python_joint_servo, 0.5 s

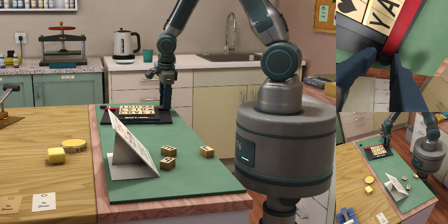R joints 41 25 125 -24 24 165, 353 -331 48, -1 -21 -98, -7 -98 21, 34. Torso joints 221. Base. Camera 817 1267 429, -28 -93 -24, -96 29 0
arm.servo_j([0.710, 0.437, 2.190, -0.421, 0.417, 2.878])
arm.gripper.move(0.034)
torso.move(0.221)
base.move(0.000, 0.000, 0.000)

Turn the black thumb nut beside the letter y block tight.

arm.servo_j([0.741, 0.419, 2.212, -0.327, 0.339, 2.420])
